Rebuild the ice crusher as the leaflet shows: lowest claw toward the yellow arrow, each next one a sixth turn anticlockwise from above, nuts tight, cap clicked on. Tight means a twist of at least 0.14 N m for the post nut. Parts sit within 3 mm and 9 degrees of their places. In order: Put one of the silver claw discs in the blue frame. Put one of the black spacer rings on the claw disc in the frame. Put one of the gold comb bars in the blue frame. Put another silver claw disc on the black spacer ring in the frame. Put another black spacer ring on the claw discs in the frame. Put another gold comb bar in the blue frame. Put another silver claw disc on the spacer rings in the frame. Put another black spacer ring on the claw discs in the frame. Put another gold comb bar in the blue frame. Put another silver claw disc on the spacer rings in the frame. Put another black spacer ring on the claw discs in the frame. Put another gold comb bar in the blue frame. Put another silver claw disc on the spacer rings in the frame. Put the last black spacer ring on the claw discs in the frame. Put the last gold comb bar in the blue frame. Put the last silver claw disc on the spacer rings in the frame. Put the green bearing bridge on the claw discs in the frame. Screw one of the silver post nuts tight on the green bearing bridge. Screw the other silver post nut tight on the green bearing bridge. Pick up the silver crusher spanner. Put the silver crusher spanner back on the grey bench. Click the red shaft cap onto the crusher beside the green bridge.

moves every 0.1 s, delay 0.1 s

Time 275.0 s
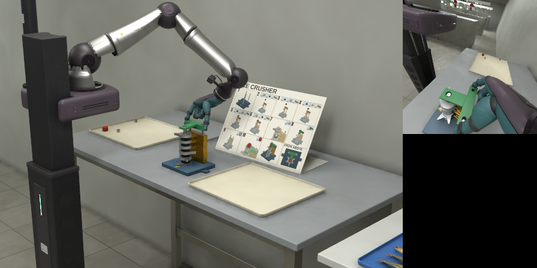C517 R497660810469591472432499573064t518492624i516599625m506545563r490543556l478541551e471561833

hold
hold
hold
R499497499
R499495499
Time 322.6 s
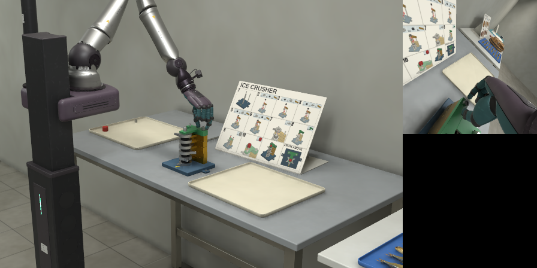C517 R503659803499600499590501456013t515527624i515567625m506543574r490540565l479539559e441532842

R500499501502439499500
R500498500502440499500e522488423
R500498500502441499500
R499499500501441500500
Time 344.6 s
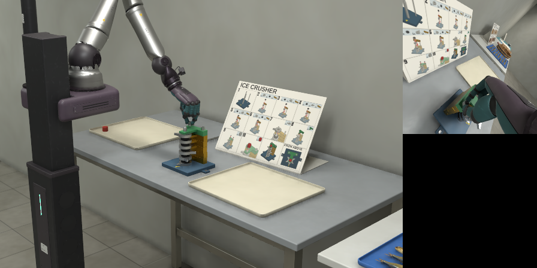C517 R491658816500600500568500427001t517535624i517557625m507545563r490543556l478542551e422539862

R499500503500567499500
R500500502500567500500
R500500501500567500500
R500500501500567500500
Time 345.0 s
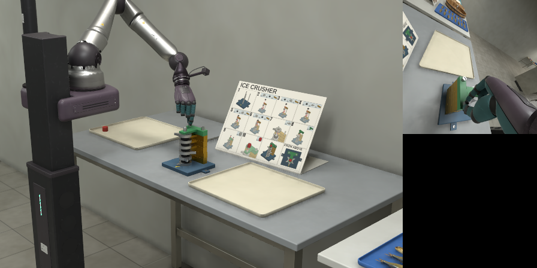C517 R490658816500600500504500400001t516536624i517558625m507545563r490543556l478542551e421556875

R501500501500567500500
R501500500501567501500
R501500500501567501500
R501500499501567501500
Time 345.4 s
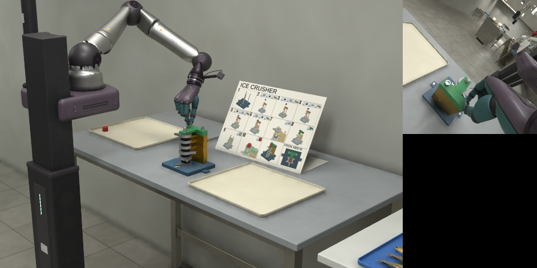C517 R491658817500600500423500436001t517536624i517558625m507545563r490543556l478542551e438565872

R501500499501567500500
R500500499501567500500
R500500499501564500500
R500500499501545501500e523502480
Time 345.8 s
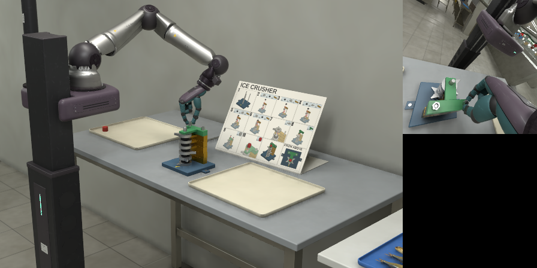C517 R491658817500600500400500510001t517535624i517558625m507545563r490543556l478542551e453567862

hold
R499500499500507500500
hold
hold
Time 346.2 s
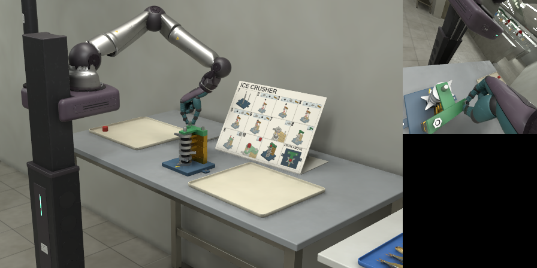C517 R491658817500600500402500521001t517535624i517558625m507545563r490543556l478542551e456567860

R499500499501498500500t501513496i501489496
R499500499501497500500t500504499i500496499
R499499499500496500500t500499500i500501500
R499499499500494500500t500497500i500503500
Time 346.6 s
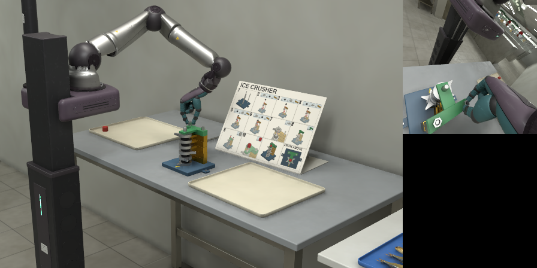C517 R491658817500600500402500519002t516534624i516559625m507545563r490543556l478542551e456567860

R499498499500476500500t501496500i500505500
R499498499500456500500t500494500i500507500m500501503r500498504l500499501
R499497500500441500500t499495500i499505500m500499504r500499504l501498505e465498528
R499497500500435500500m500499508r500498507l500499504
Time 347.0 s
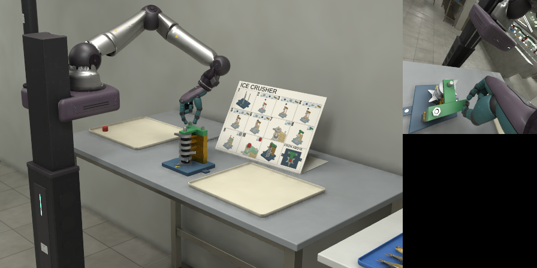C517 R491658817500600500406500466012t516528624i516566625m507544566r490542559l478540554e449567865

R499497499500433500500t499499500m500498505l500499503
R499498499500433500500m500498504r500500503l500500502
R499499499499433500500m500499503r500500502
R499499499499433499500m499501503r500500502l501500502
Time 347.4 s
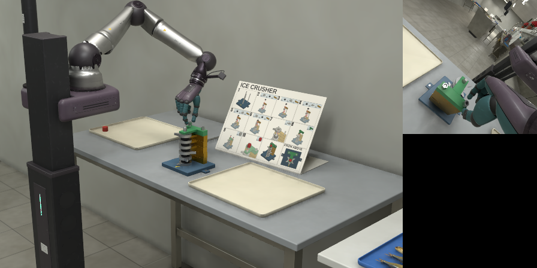C517 R491658817499600501461500408012t515527624i515566625m507542572r490541564l478540557e432562873

R499499499499432499500m499502503r500500502
R499499499500432500500m500501501r500500502l500500502
R500500499500433500500m500501501
R500500498500433500500m500500501l500500501
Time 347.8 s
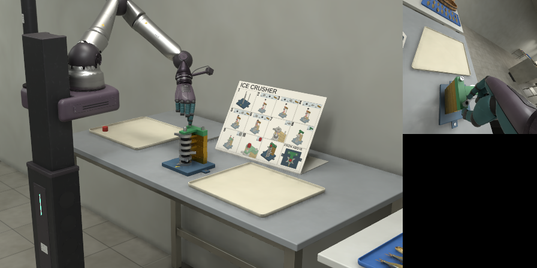C517 R491657817499600500531501405013t515527624i515566625m506543574r490541566l478540559e419550872

R500501498500433499500
R500500498500433499500
R500500498500434499500
R500499499501435499500e548462421
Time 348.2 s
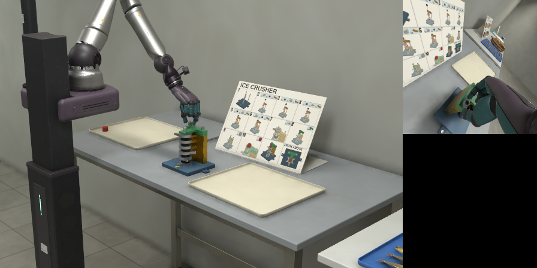C517 R491658816499600498594501467013t515527624i515566625m506543574r490541566l478540559e427532853

R500498500502437499500
R499498501502438500500e540484429
R500498501502439500500
R499499500502439500500
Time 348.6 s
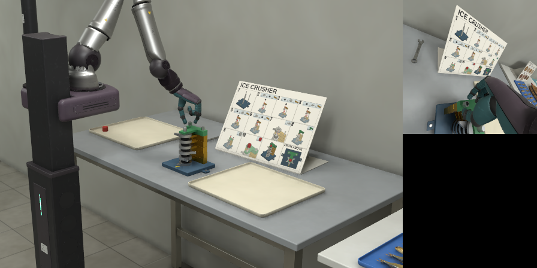C517 R491658816500600498594501533013t515527624i515566625m506543574r490541566l478540559e441525829

R499499500502438500500e530508466
R498499498501436500500
R498500498500434501500
R498500497500433501500
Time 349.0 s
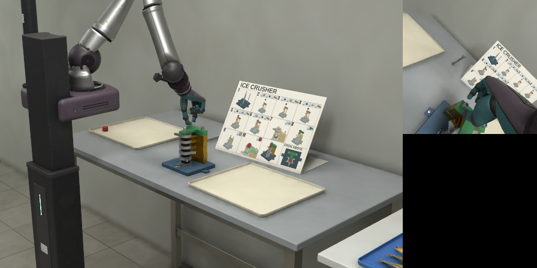C517 R492657817501600499535500594012t515527624i515566625m506543574r490541566l478540559e451529820

R498500498500433501500
R498500498500433501500
R498500498500434501500
R499499499500434501500
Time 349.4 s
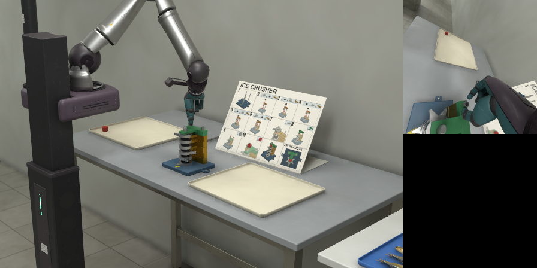C517 R491658817501600500455500589012t515527624i515566625m506543574r490541566l478540559e459537821

R499499499500434501500
R499499499500434501500
R499501499499443501500
R499503500499461500500
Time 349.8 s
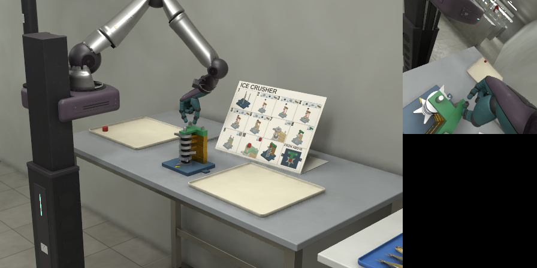C517 R491658817500600500406500533012t515527624i515566625m506543574r490541566l478540559e461542828

R499504500500479500500
R499503499500492500500
hold
hold
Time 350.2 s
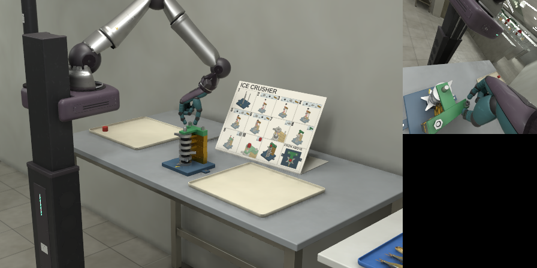C517 R491659817500600500402500522012t515527624i515566625m506543574r490541566l478540559e461544831

hold
Rt500505500i500496500
hold
Rt500505500i500496500
Rt500504500i501495500
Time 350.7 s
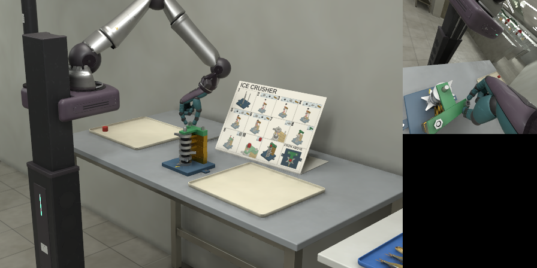C517 R491659817500600500402500522005t515532624i515562625m506543574r490541566l478540559e461544831

Rt500502500i500497500
Rt500508498i501492498m500500499r500500499
Rt502518493i503483493m500500497r500500497l501500498
Rt503526489i505476489
Rt503524490m500500497r500500497l501500497
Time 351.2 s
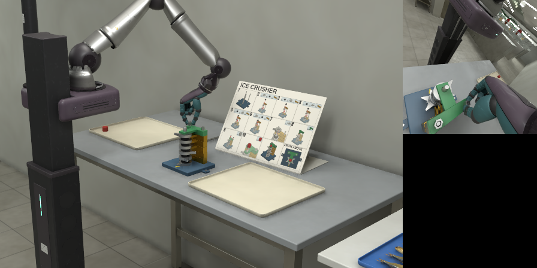C517 R491659817500600500402500522000t516536624i516558624m506544572r490541564l479540557e461544831

Rt503526489i505476489m500500497r500500497
Rm500500497l500500498
Rt503525489i505477489m500500497r500500497l500500498
Rt502523491i504479491m500500497l500500498
Rt502521492i503481492m500500497r500500497l500501498
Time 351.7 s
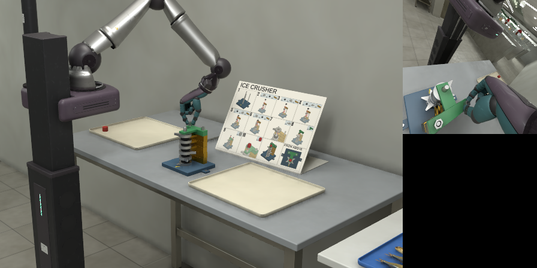C517 R491659817500600500402500522000t515536624i516557624m506544568r490540560l479540555e461544831

R499499500500512500500t502520492i503482492m500500497l500501498
R499499500500533500500t502518493i503483493m500500497r500501497l500501498
R499499499500553500500t502517494i503485494m500500497l500501498e502491478
R499499499500563500500m500501498
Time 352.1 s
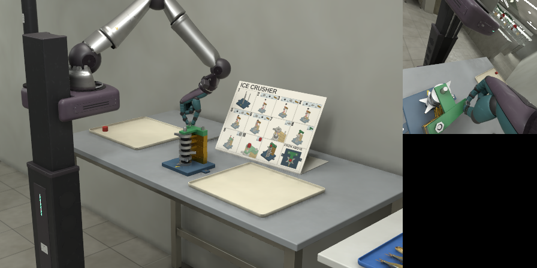C517 R491659817500600500415500552001t515535624i516557625m506544564r490541557l478541552e462543827

R499499499500566500500t502517494r499501499l500501499
R499499499500567499500m500501499
R499499499500567499500r499502499
R499499499501566499500
